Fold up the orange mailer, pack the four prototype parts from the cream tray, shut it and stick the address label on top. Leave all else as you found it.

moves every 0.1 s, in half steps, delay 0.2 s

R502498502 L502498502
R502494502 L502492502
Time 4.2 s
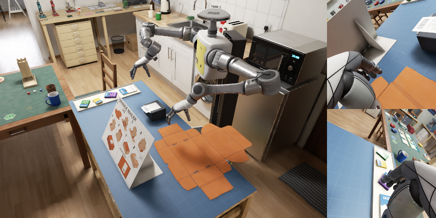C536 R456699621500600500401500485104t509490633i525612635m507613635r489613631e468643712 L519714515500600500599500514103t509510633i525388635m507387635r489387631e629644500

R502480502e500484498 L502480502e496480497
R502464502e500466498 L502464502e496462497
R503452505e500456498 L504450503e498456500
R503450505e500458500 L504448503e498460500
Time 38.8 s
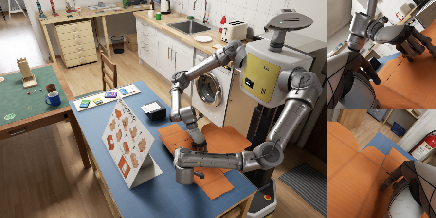C536 R547743479501600499546499411055t511502633i517598636m507547578r489544569e524687584 L518730452487588546498546411029t514482623i517420623m507453581r489456571e604679409

L549512523505478495500t501495499
L541522522507480495500
L532526516507484497500t501496499
L522524512505486497500
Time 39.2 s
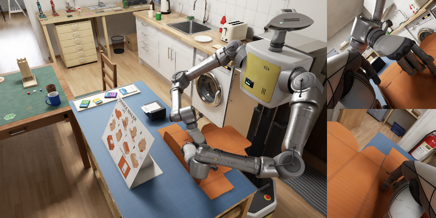C536 R547743478501600499546499411055t511501633i517597636m507547578r489544569e524687584 L529729457483588545514548413026t515479622i517420623m507453581r489456571e622683400

L515520509502490498500
L507514505
L504510503502498498500t500500501
L504508503
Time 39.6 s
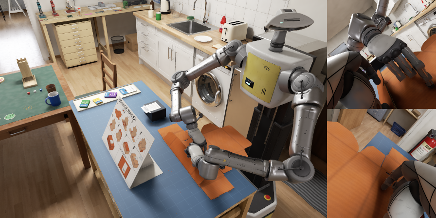C536 R547743478501600499546499411055t511501633i517597636m507547578r489544569e524687584 L533732459480587546523550416024t515477621i517420623m507453581r489456571e630687399

Lt500501501
Lt500502501
hold
Lt499503501
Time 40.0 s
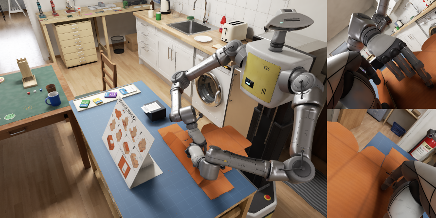C536 R547743478501600499546499411055t511501633i517597636m507547578r489544569e524687584 L534733459480586546524550417024t515476621i517420623m507453581r489456571e630687399

R497534504
Lt499503502
Lt499504502
hold
L504510501
Lt499505501
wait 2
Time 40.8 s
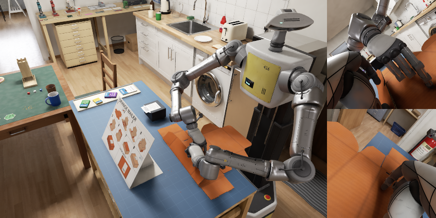C536 R547743478501600499546499411055t511501633i517597636m507547578r489544569e524687584 L534732459480586546524550417024t515477622i517420623m507453581r489456571e630687399

L504512501
Lt499506501
Lt499506502
Lt499507502
hold
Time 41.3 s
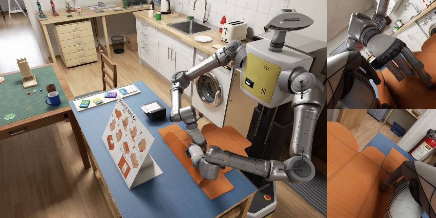C536 R547743478501600499546499411055t511501633i517597636m507547578r489544569e524687584 L534733459480586546524550417024t515477622i517420623m507453581r489456571e631687399

L504512501t499507502
Lt499508502
hold
L504512501
Lt498509502
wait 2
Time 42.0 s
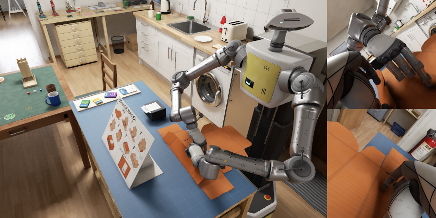C536 R547743478501600499546499411055t511501633i517597636m507547578r489544569e524687584 L534732460480586546524550417025t515478622i517420623m507453581r489456571e631687399

L489494492498508502500
L471476481496518501500t498511501i500499500
L456474460496512497500t498512503i500495503
L455482443497500493500t499507501i500497501e453468504
L470486432499482494500t499507504i500495504e490474488
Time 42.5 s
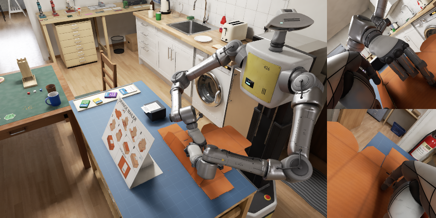C536 R547743478501600499546499411055t511501633i517597636m507547578r489544569e524687584 L531730458482587546518549414032t514485624i517420623m507453581r489456571e625685400

L488488429501468494500t499503505i500493506e529484477
L501498425501464494500t499504508i500490510e547492474
L509506428503464496500t499501506i500490507e551498477
L524506460502478498500t500500503i500493503
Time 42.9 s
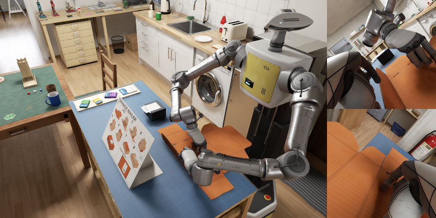C536 R547743478501600499546499411055t511501633i517597636m507547578r489544569e524687584 L525726444481588543529547417045t512494628i516412628m507453581r489456571e623680397

L538500493500492498500
L544498514t500502500
L545500522498498500500
L541500532496496499500
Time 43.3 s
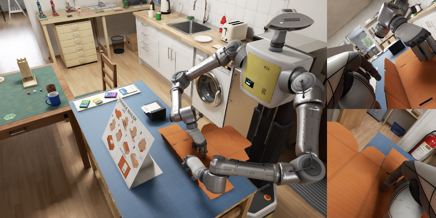C536 R547743478501600499546499411055t511501633i517597636m507547578r489544569e524687584 L529727435476588541544547424051t511495634i516402635m507453581r489456571e634679393

L535498543498496498500t500502500
L525498551498496498500e518490491
L512498557e503488492
L497498560498496498500t500499500e486494499
